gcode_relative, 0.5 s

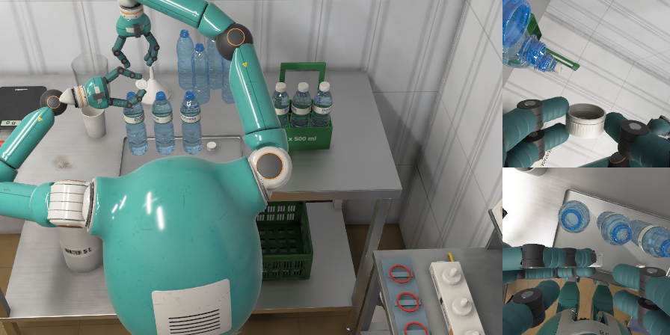R 433 45 372, -1 1 -100, 17 -98 -1, 41, tips 0 -29 145, 12 28 146, -12 29 146. L 430 51 293, 16 -99 1, 42 7 90, 25, tips 0 21 145, 12 -21 146, -12 -21 146. Base. Camera -1000 69 1384, 68 -17 -71, -21 -98 3

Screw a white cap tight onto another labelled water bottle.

T1 G91 G1 X0.4 Y0.2 Z-21.0 A0.0 B0.0 C0.0 S40.3
T2 G91 G1 X-1.2 Y-1.5 Z0.1 A-12.4 B51.9 C-6.4 S10.7
